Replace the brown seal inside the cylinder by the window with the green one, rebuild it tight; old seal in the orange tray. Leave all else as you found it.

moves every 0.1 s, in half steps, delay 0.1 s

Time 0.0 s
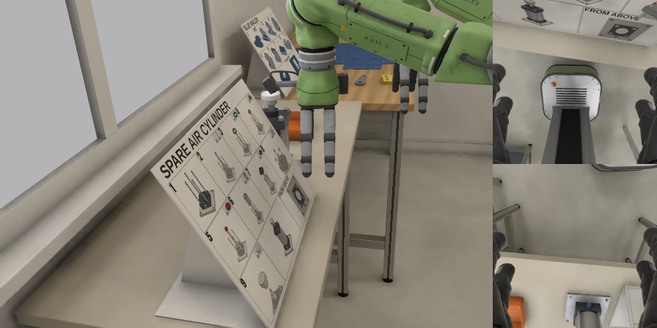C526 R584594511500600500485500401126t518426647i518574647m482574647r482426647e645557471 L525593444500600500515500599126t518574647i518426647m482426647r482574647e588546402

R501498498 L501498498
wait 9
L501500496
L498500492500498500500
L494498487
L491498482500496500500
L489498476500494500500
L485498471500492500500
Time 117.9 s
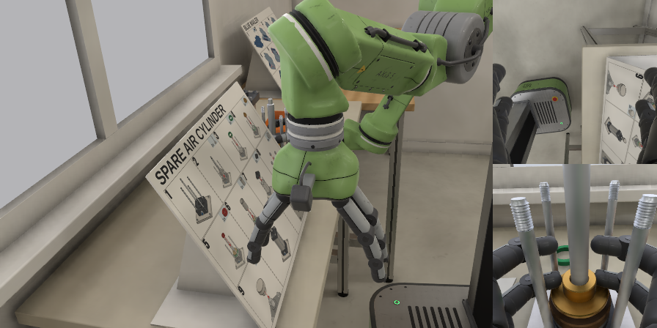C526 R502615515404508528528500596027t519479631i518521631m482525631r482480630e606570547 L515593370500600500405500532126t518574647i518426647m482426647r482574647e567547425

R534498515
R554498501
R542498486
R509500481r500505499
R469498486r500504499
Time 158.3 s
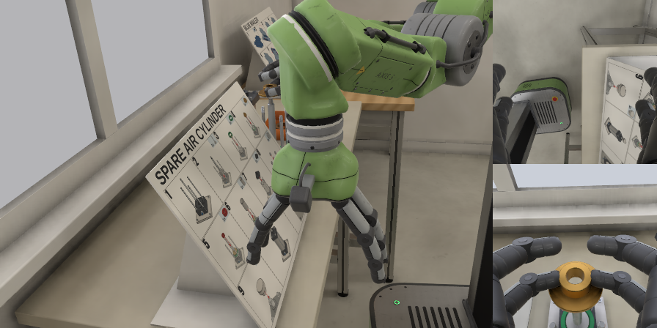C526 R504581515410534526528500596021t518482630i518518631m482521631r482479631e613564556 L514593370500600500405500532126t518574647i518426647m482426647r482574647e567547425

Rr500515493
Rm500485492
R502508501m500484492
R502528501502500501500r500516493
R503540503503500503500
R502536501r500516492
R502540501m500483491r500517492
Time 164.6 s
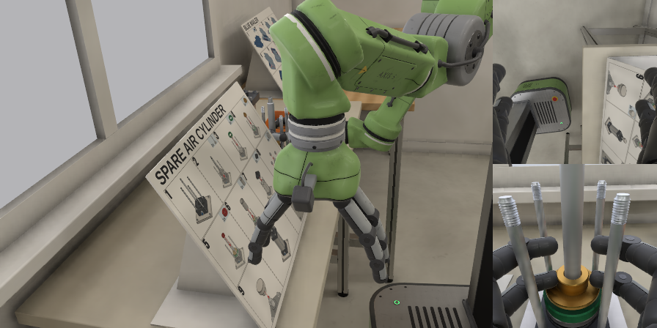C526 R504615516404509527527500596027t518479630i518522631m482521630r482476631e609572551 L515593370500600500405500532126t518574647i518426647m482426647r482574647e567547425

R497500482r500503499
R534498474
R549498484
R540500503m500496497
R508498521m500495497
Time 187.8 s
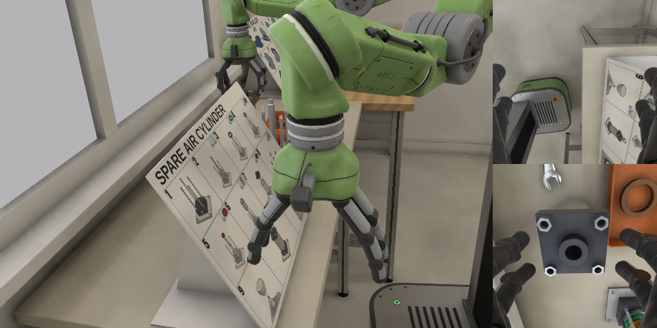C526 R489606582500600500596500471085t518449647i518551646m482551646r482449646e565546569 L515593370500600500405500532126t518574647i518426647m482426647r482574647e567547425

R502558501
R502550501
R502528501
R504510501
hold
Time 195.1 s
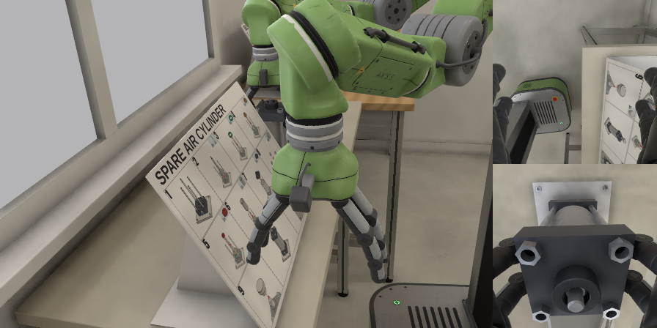C526 R507605514502600500596498473053t519466640i518535639m482535639r482465639e577551544 L514593370500600500405500532126t518574647i518426647m482426647r482574647e567547425

R502504501i502467488m502467488r502532489
R502502501i502467488m502467488r502532489
Ri502467488m502467488r502532489
R502498501i502467488m502467488r502532489
R503500503i502467488m502467488r502532489
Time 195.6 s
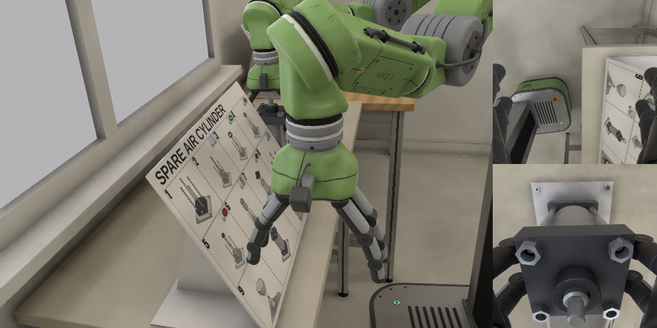C526 R507607514502600500596498473053t519466640i518535639m482535639r482465639e577552544 L514593370500600500405500532126t518574647i518426647m482426647r482574647e567547425

Ri502467488m502467488r502532489
Ri502467488m502467488r502532489
R502496501i502467488m502467488r502532489
Ri502467488m502467488r502532489
Ri502467488m502467488r502532489
Ri502467488m502467488r502532489
R502500501i502467488m502467488r502532489
R502502501i502467488m502467488r502532489
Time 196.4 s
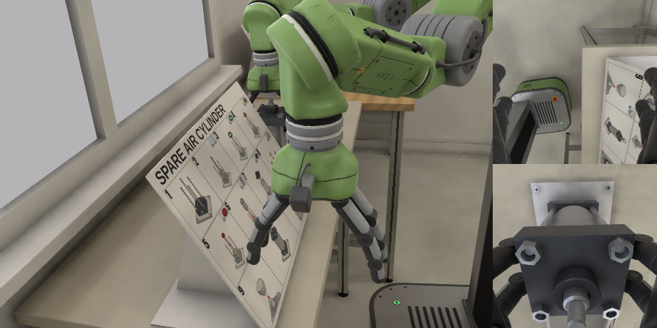C526 R507608514502600500596498473053t519466640i518535639m482535639r482465639e577552544 L514593370500600500405500532126t518574647i518426647m482426647r482574647e567547425

R502504501i502467488m502467488r502532489
R502502501i502467488m502467488r502532489
R502502501i502467488m502467488r502532489
R502502501t499519493i502475493m502475493r502525493
Rt500507498i501491499m501491499r501509499
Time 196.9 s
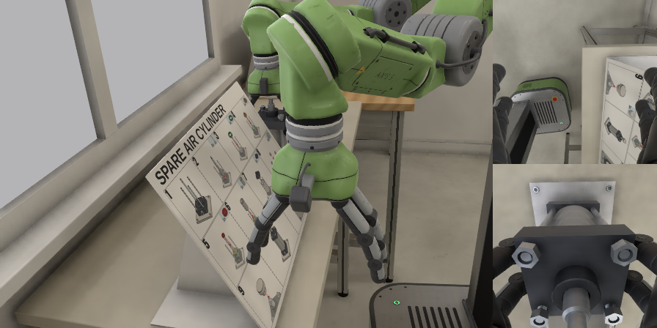C526 R507610514502600500596498473053t519466640i518535639m482535639r482465639e577553544 L514593370500600500405500532126t518574647i518426647m482426647r482574647e567547425

Rt500500501i500500501m500500501r500500501
Rt500500501i500501502m500501502r500499502
Rt500499503i500501504m500501504r500499504
Rt500499503i500501504m500501504r500499504
Rt500497506i500505506m500505506r500495506
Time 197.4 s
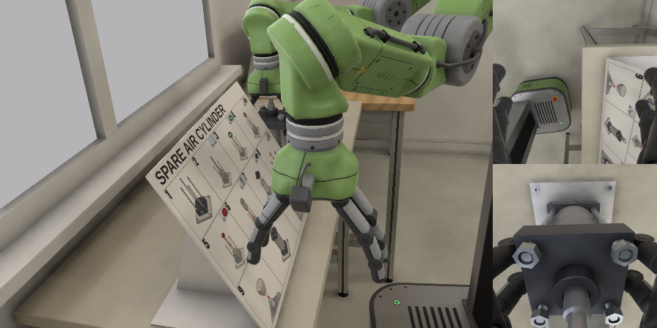C526 R507610514502600500596498473060t519462642i518538642m482538643r482462643e577553544 L514593370500600500405500532126t518574647i518426647m482426647r482574647e567547425

Rt500487505i500512505m500512504r500489504
Rt500487503i500510503m500510502r500490502
Rt500492500i500506500r500493500
Ri500503499m500503499
hold
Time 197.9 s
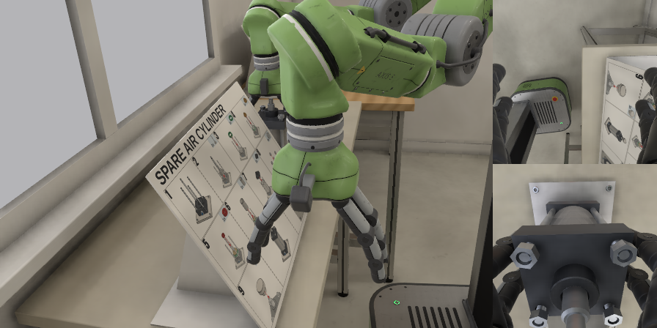C526 R507610514502600501596498473084t519449647i518550647m482550647r482450647e577553544 L515593370500600500405500532126t518574647i518426647m482426647r482574647e567547425

hold
R502474501
R502446501
R501418502500498500500
R503410503
R502420506500492500500
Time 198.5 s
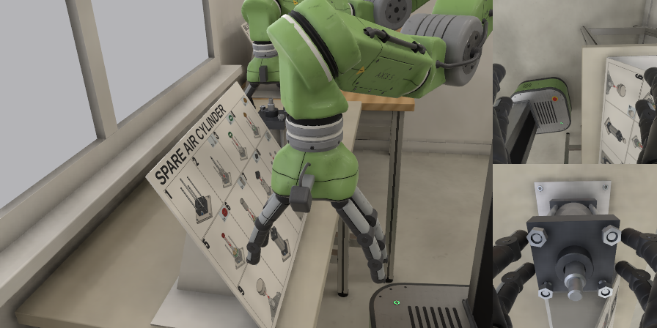C526 R507601514502600500596498474086t519449647i518551647m482551647r482450647e577549543 L514593370500600500405500532126t518574647i518426647m482426647r482574647e567547425

R498442509500484500500t499504500i500498500m500497500r500502500
R497468511499482498500t499510495i500492499m500492498r500508498
R499486511499482498500t500512491i500489494m500488493r500511493
R498496509500484500500i500488490m500487488r500512489
R498500509501484502500t500507491i500487485m500488486r500512486
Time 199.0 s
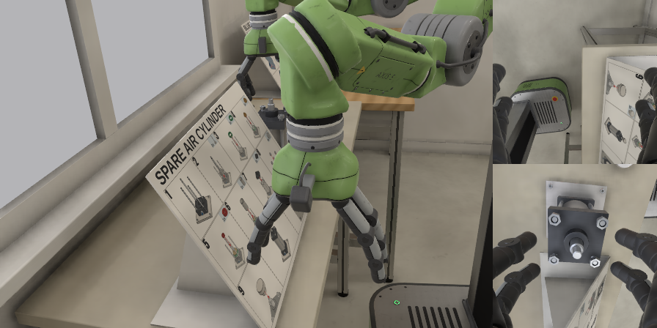C526 R506588516502600500599498485068t518459643i518544645m482543644r482457644e575543544 L515593370500600500405500532126t518574647i518426647m482426647r482574647e567547425

R498502509500484500500t500510491i500489489m500489491r500511490
R500504508500484500500i500490494m500490496r500511495
R498502509500484500500i500490499m500490499r500510499
R498502509500484500500t500503500i500488500m500488500r500512500
R498502509499484502500t500504500i500489500m500495500r500507500
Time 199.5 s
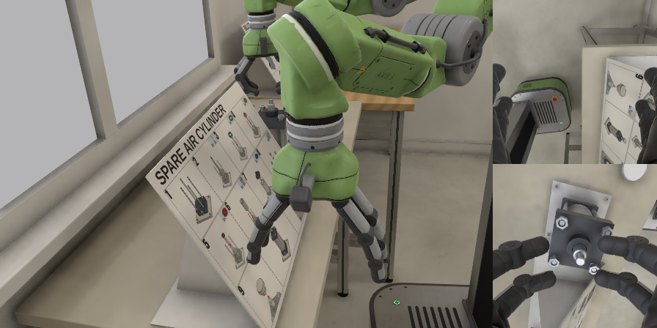C526 R505589518502600501600498500038t519472631i518526631m482525631r482475631e575542544 L515593370500600500405500532126t518574647i518426647m482426647r482574647e567547425

R500502508499484502500t500506500i500494500m500495500r500506500
R500502508500484500500t500510500i500496500m500496500r500504500
R498502509500484500500t500501499i500497498m500496498r500504498
R498502509500484500500t500506497i500488494m500487494r500512494
R498502509501484502500t500503500i500499500m500499500r500501500
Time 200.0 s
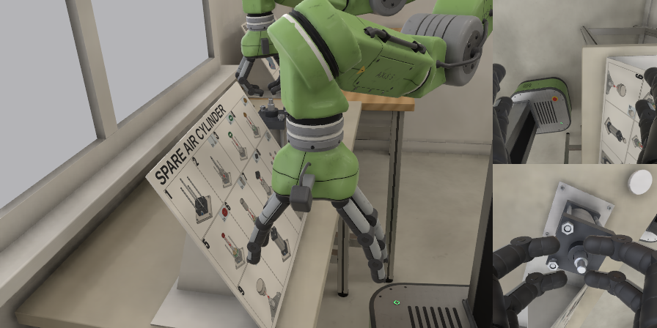C526 R504590519501600500599499514018t519480631i518515631m482516631r482485631e575542545 L515593370500600500405500532126t518574647i518426647m482426647r482574647e567547425

R498502509501486502500t500505501i500503502
R500502508498486501500t500503500i500500501m500500501r500500501
R500502508498484501500t500502500i500503501m500502501r500497501
R498502509500484500500
R498502507500484500500
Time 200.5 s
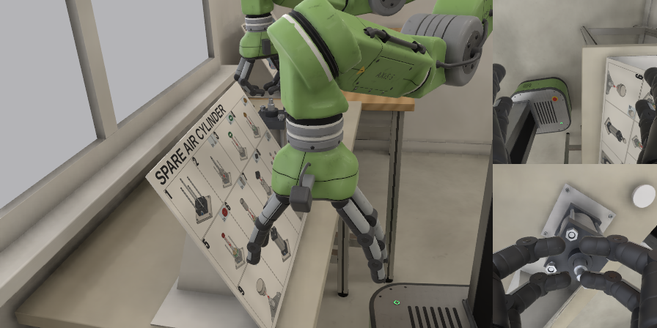C526 R504591521501600500596499528010t519485630i518512630m482512630r482488630e575542546 L515593370500600500405500532126t518574647i518426647m482426647r482574647e567547425

R500502506501484502500
R500504506501484502500
R500504506500484500500
R498510509498484501500
R498518509498484501500
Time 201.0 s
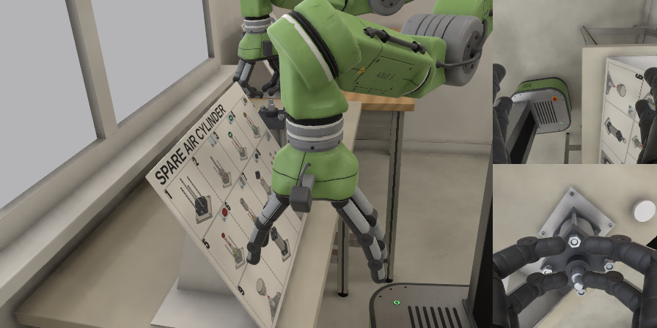C526 R503592523501600501591499541013t519485630i518514630m482514630r482486630e575542546 L515593370500600500405500532126t518574647i518426647m482426647r482574647e567547425

R500534506501490502500
R503544503501496502500
R510532507500498500500
R513512515
R497500534
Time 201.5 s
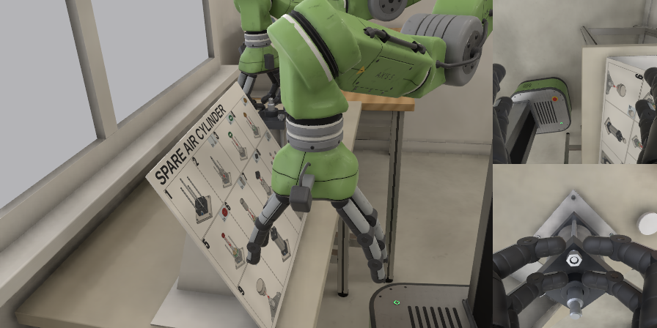C526 R503600524500600500587499548013t519485630i518514630m482514630r482485630e576546547 L514593370500600500405500532126t518574647i518426647m482426647r482574647e567547425

R480498547
R467498537r500501500
R469502509
R492500471
R520498453
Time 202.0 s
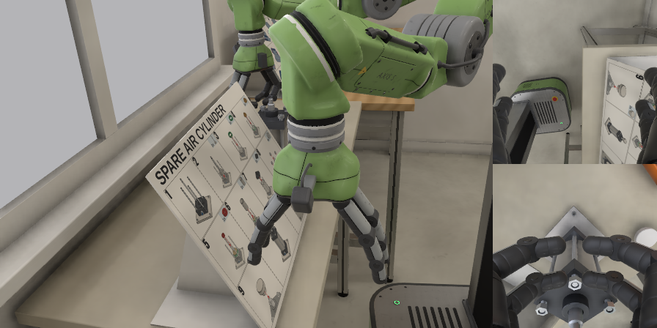C526 R497600529501600500587499549013t519485630i518514630m482514630r482485631e572544548 L514593370500600500405500532126t518574647i518426647m482426647r482574647e567547425

R540498464
R538496493
R513498530
R483500551
R467502537
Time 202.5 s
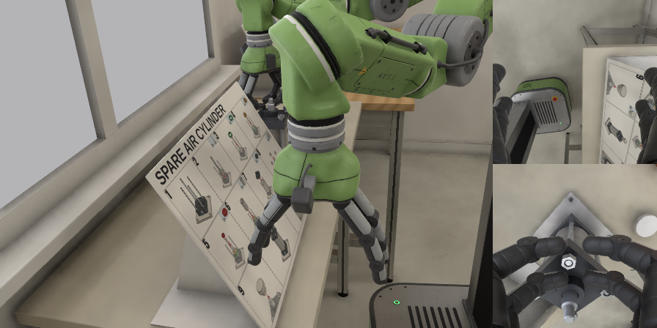C526 R503600526500600500587500549013t519485630i518514630m482515631r482485631e576546548 L515593369500600500405500532126t518574647i518426647m482426647r482574647e567547425

R469502509
R494498471
R521498450
R527498457
R518498474
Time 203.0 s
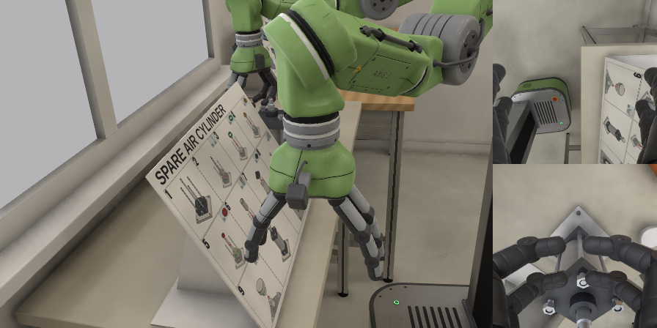C526 R498600527501600500587499549013t519485630i518514630m482519632r482485631e573545547 L514593371500600500405500532126t518574647i518426647m482426647r482574647e566547425

hold
hold
hold
hold
hold
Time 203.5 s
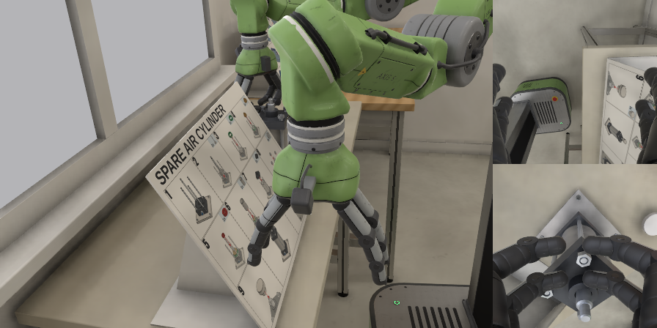C526 R500600523500600500587499549013t519485630i518514630m482515631r482485631e574545546 L515593370500600500405500532126t518574647i518426647m482426647r482574647e567547425

R501498504
hold
hold
hold
hold
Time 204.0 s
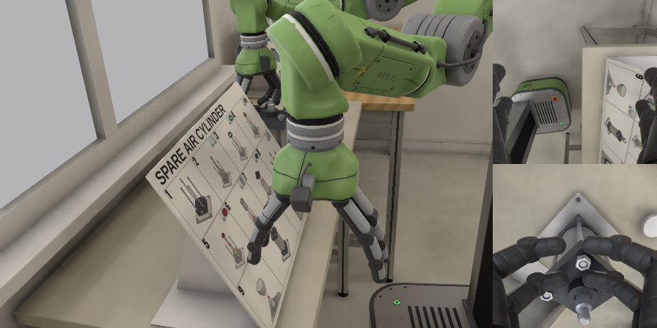C526 R500600523500600500587500549013t519485630i518514630m482514631r482485631e573545546 L515593370500600500405500532126t518574647i518426647m482426647r482574647e567547425

R516500512
R527500521
R513500538
R485498548
R467502537
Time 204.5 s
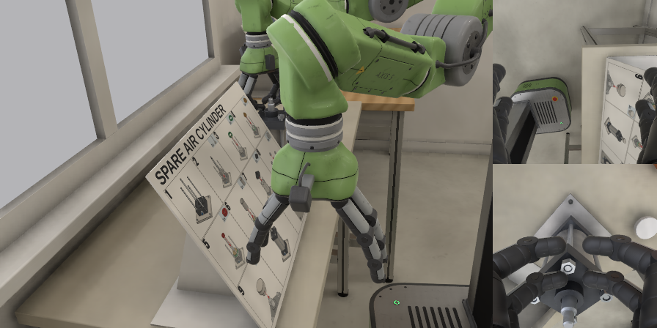C526 R503600526500600500587500549013t519485630i518514630m482514631r482482632e577546548 L515593370500600500405500532126t518574647i518426647m482426647r482574647e567547425

R470504504r500505498
R494500471r500502499
R520498455
R539498468
R538496495
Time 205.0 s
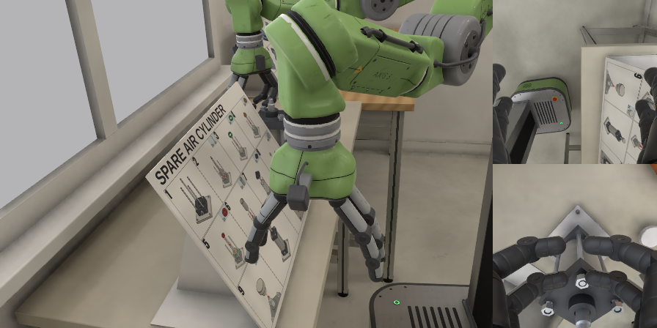C526 R499601527501600500587499549013t519485630i518514630m482519632r482486630e573545547 L514593371500600500405500532126t518574647i518426647m482426647r482574647e567547425

R513498530
R483500551
R462502542
R464504519
R491502476
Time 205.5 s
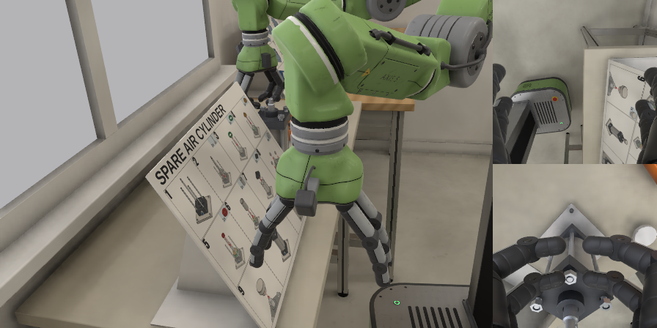C526 R500600530500600501587500549013t519485630i518514630m482514631r482484631e574546549 L515593369500600501405500532126t518574647i518426647m482426647r482574647e567547425

R520498455
R541496468
R546498485
R513498525
R482500547
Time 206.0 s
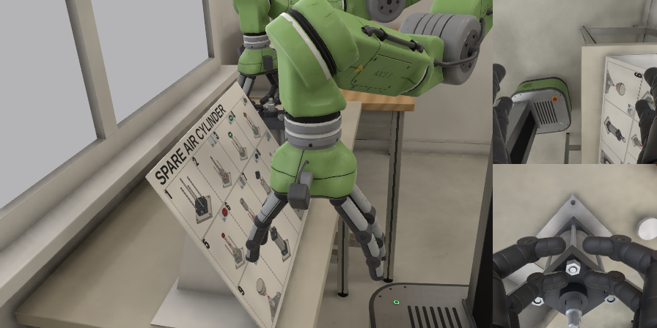C526 R503600525500600500587500549013t519485630i518514630m482515631r482486630e576547548 L515593370500600500405500532126t518574647i518426647m482426647r482574647e567547425

R462502542
R458502527
R489502482
R518498455
R540496466
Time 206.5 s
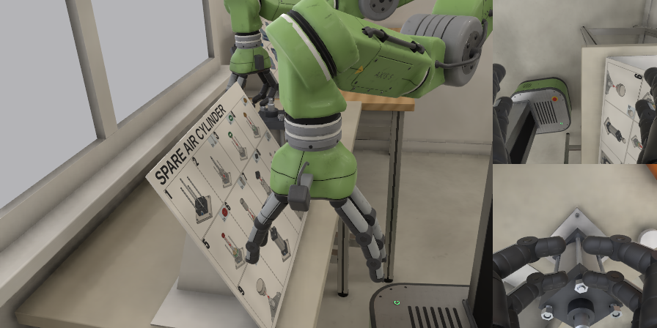C526 R497601529501600500587499548013t519485630i518514630m482514631r482486630e572545548 L514593371500600500405500532126t518574647i518426647m482426647r482574647e567547425

R541496490
R512498528
R483500549
R462500542
R454500530r500501500
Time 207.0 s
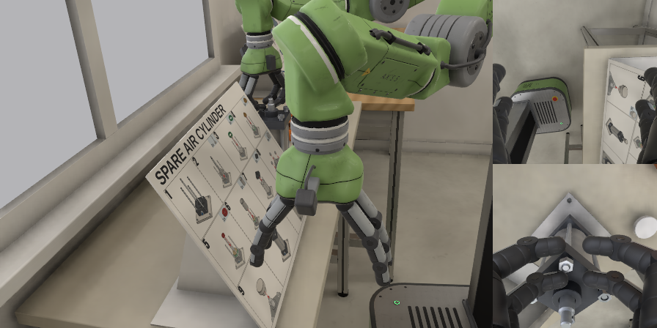C526 R503601526501600499587499550013t519485630i518514630m482515631r482485631e576547548 L516593369500600501405500532126t518574647i518426647m482426647r482574647e567547425

R486504487
R518500460
R538496466
R543496483
R515496523
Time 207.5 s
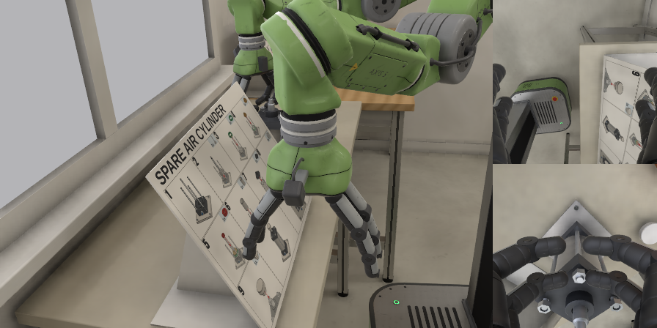C526 R500601526501600500587500549013t519485630i518514630m482516631r482486631e574546547 L514593372500600500405500532126t518574647i518426647m482426647r482574647e566547425

R484500546
R463502540
R462504519
R490502480
R520498455
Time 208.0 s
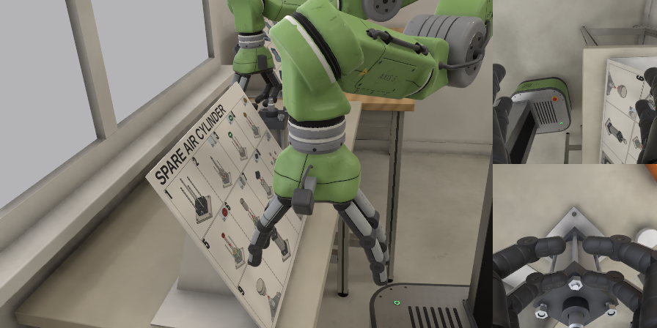C526 R498601530501600500587499549013t519485630i518514630m482514631r482485631e572545549 L514593370500600500405500532126t518574647i518426647m482426647r482574647e567547425

R533496462
R535496471
R517496493
R507500502
hold
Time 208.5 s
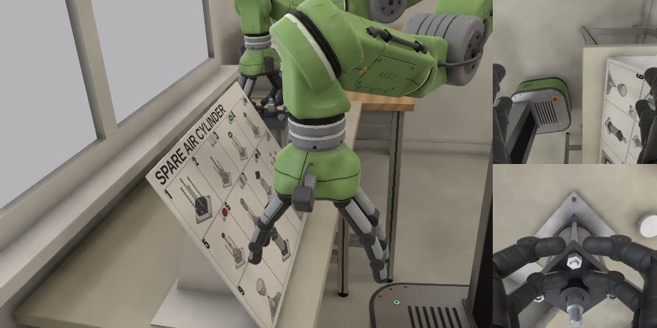C526 R502601524500600501587500549013t519485630i518514630m482515631r482486631e575547547 L515593370500600500405500532126t518574647i518426647m482426647r482574647e567547425

hold
R507500510
R514498513
R501498531
R482498545
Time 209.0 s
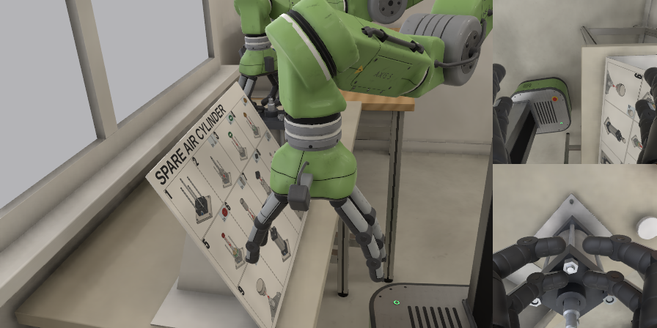C526 R503601526500600500587500549013t519485630i518514630m482514631r482486631e577547548 L514593370500600500405500532126t518574647i518426647m482426647r482574647e567547425

R467502537
R471504508r500505498
R492500473
R520498453
R536496467r500499500
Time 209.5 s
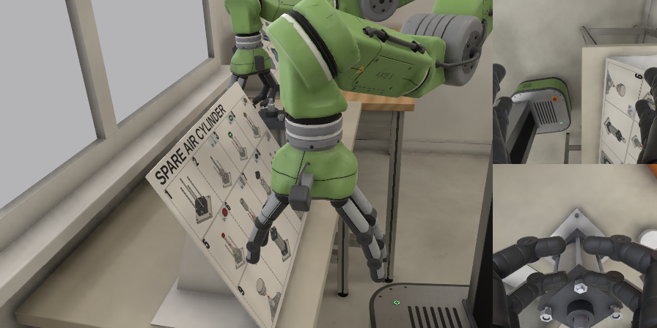C526 R497602529501600500587499548013t519485630i518514630m482515631r482486630e572546548 L514593371500600500405500532126t518574647i518426647m482426647r482574647e567547425

R536496494
R509498531
R482500553
R466502541r500503499
R474504510
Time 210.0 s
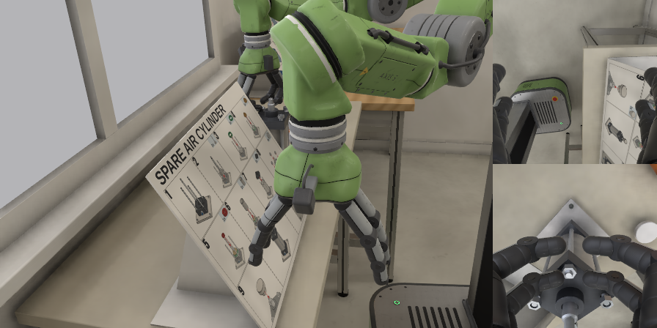C526 R501601529500600500587500549013t519485630i518514630m482515631r482482631e575547549 L515593369500600500405500532126t518574647i518426647m482426647r482574647e567547425

R498498470
R525498449
R538498464
R535498492
R507498531
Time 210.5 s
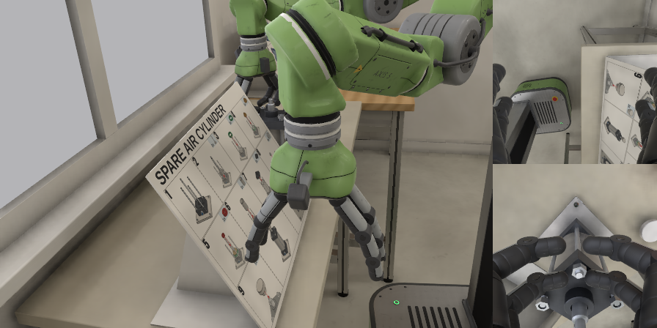C526 R501602525500600500587500549013t519485630i518514630m482516631r482486630e575547547 L514593371500600500405500532126t518574647i518426647m482426647r482574647e567547425

R480500554
R463500544
R469502517
R495500476
R524498452
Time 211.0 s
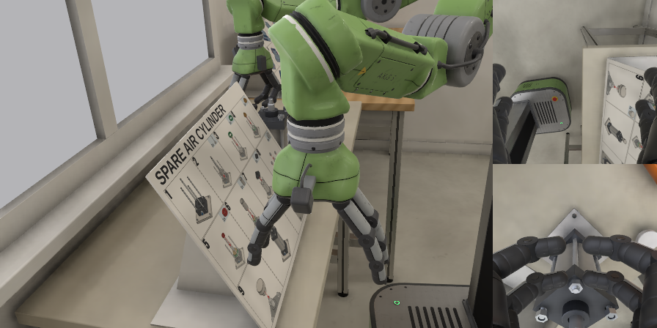C526 R497602531501600500587499549013t519485630i518514630m482514631r482485631e572546549 L514593370500600500405500532126t518574647i518426647m482426647r482574647e567547425

R540496464e526504490
R544498479e527504501
R512496521e510500512
R483500549e484496517
R465500543e471490508
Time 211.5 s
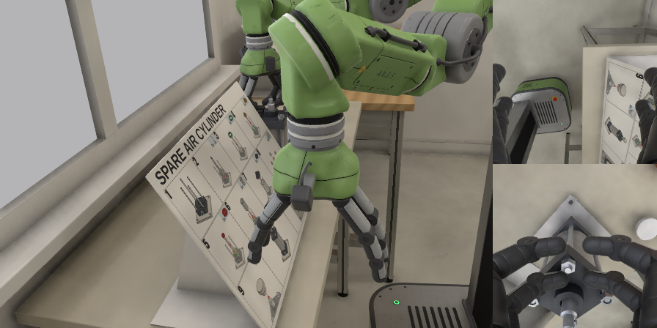C526 R503601526500600500587500549013t519485630i518514630m482515631r482484631e576547548 L515593370500600500405500532126t518574647i518426647m482426647r482574647e567547425

R468504518e470490498
R493502477e490496486
R523498450e511504480
R534494459e520508488
R532496474e515506496
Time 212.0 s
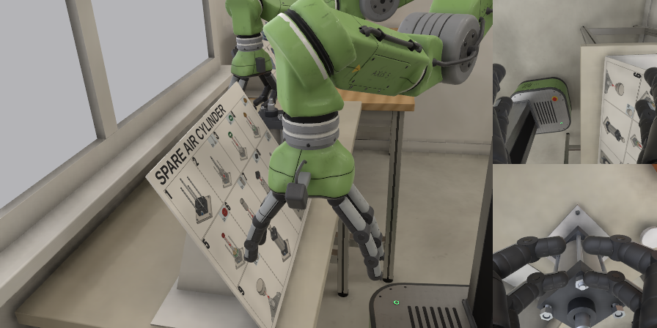C526 R498602528500600501587500548013t519485630i518514630m482517631r482486630e573546547 L514593371500600500405500532126t518574647i518426647m482426647r482574647e567547425

R515496496e506502500
R505500503e501500502
Re498500501
hold
R502496506
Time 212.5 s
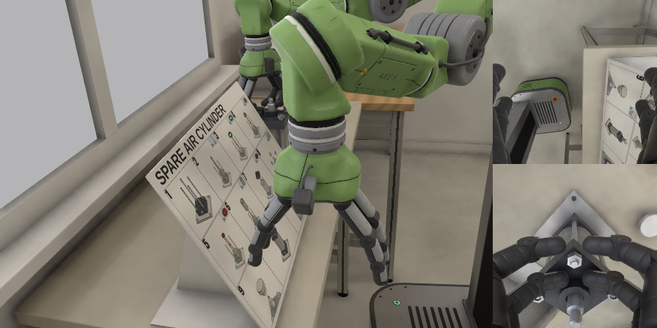C526 R502601524500600500587500549013t519485630i518514630m482514631r482486630e575547547 L515593370500600500405500532126t518574647i518426647m482426647r482574647e567547425

R504474501
R507450494
R514432477
R525432457
R538450435
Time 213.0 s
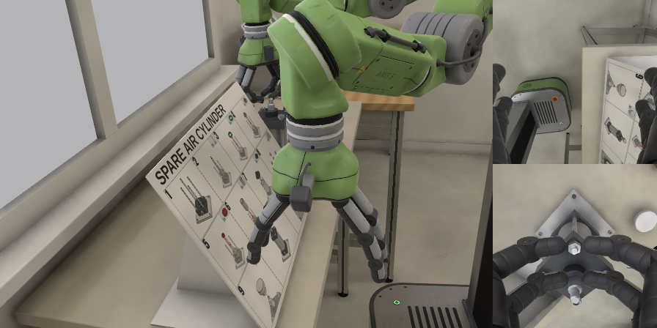C526 R503593523500600500587500549013t519485630i518514630m482514631r482486630e576543546 L515593370500600500405500532126t518574647i518426647m482426647r482574647e567547425

R545478425
R540520435
R529552456
R515566479
R505560495
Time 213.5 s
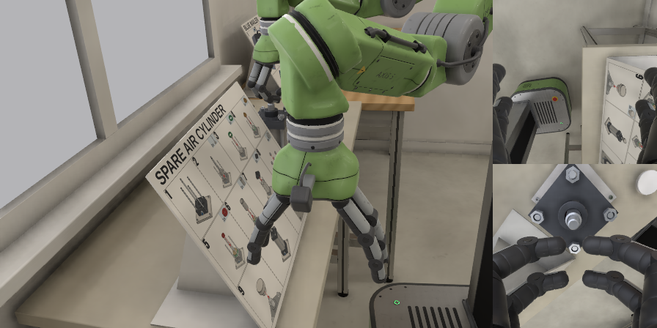C526 R512592507500600501587499549013t519485630i518514630m482514631r482486630e579544541 L515593370500600500405500532126t518574647i518426647m482426647r482574647e567547425

R495534497
R493512491
R508498471
R527498455
R537498471
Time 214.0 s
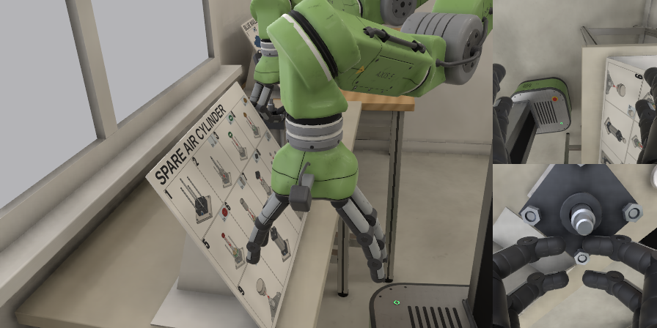C526 R511600503501600501587499549013t519485630i518515630m482514631r482486630e579547539 L514593370500600500405500532126t518574647i518426647m482426647r482574647e567547425

R534498496i500495499
R509500533
R483500551i500499500
R466502541
R471502508t500504499
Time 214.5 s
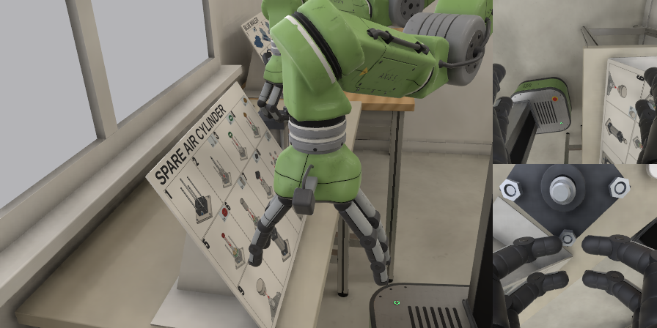C526 R515600503500600500587500549015t519483631i518514631m482514631r482486630e582549541 L515593369500600500405500532126t518574647i518426647m482426647r482574647e567547425

R494498471t500501500
R522498452
R537498469
R536496496
R511498532
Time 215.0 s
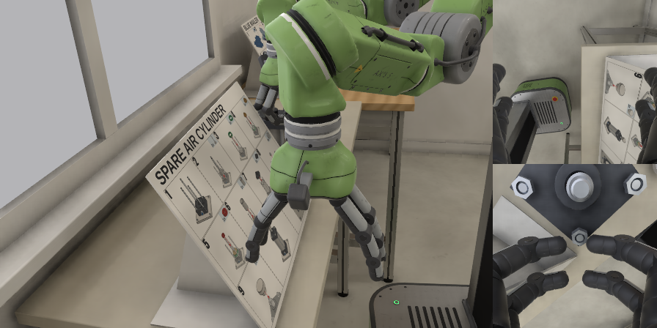C526 R515600500500600500587500549014t519486631i518516632m482514631r482486630e581548538 L514593371500600500405500532126t518574647i518426647m482426647r482574647e567547425

R481500551
R464502541
R470504513
R494498473
R522498452
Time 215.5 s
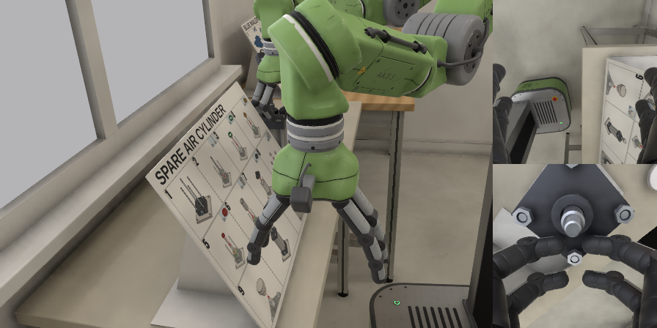C526 R511601505501600500587499548013t519485631i518514631m482514631r482486630e579548540 L514593371500600500405500532126t518574647i518426647m482426647r482574647e567547425

R536498467
R536498494i500496498
R511498532
R486500552
R479502550
